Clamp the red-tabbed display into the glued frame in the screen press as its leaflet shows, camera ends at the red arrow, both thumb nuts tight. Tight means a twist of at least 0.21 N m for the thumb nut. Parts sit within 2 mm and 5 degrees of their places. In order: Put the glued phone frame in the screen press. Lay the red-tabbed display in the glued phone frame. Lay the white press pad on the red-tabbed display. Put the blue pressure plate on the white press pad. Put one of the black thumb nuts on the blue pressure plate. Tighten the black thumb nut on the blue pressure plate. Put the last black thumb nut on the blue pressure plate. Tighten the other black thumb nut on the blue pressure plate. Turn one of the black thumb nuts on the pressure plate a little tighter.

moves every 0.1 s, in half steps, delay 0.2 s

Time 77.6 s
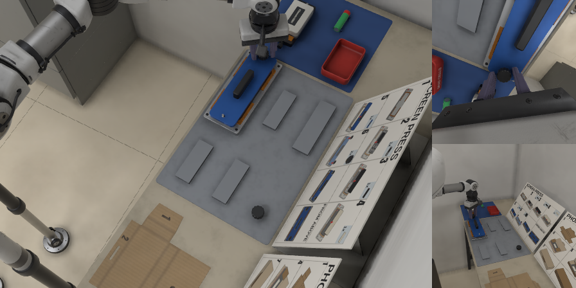C565 R511810454500600500402500478036e421742456

R500500500500388500500
R500500500500388500500
R500500500500388500500
R500500500500388500500
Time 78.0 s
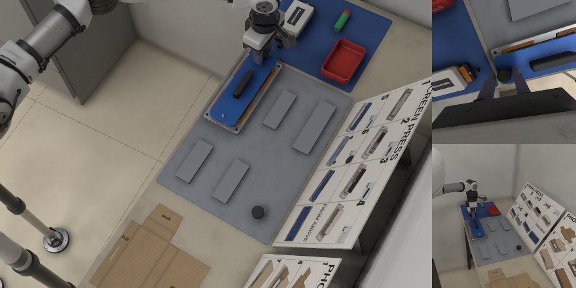C565 R511810454499600500460500408036e421740455

R500500500500388500500
R500500500500388500500
R500500500500388500500
R500500500500388500500
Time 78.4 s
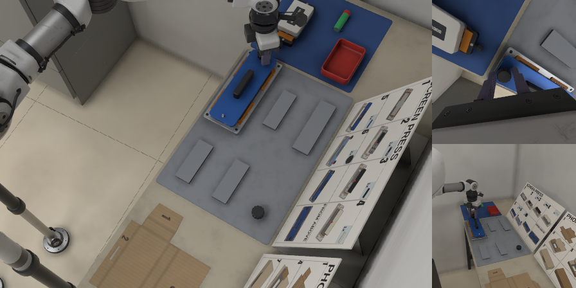C565 R511810454500600500531500405036e421740455

R500500500502388500500
R500500500502388500500
R500500500500388500500
R500500500500388500500
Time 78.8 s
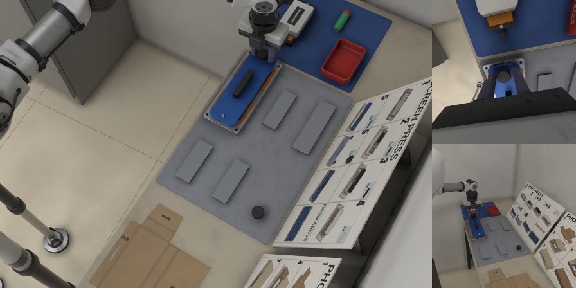C565 R511810454500600500591500459036e421738455

R500500500500388500500
R500500500500388500500
R500500500500388500500
R500500500500394500500
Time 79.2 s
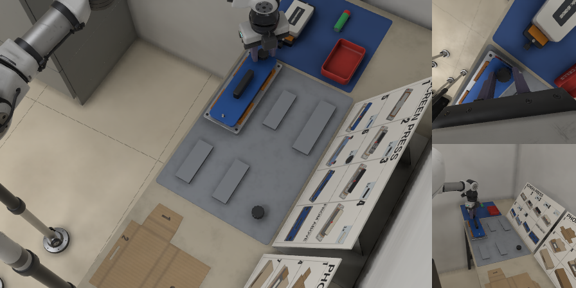C565 R511810454500600500587500549036e421736455

R500500500500406500484
R500500500500442500500
R500500500500488500500
R500500500500538500500
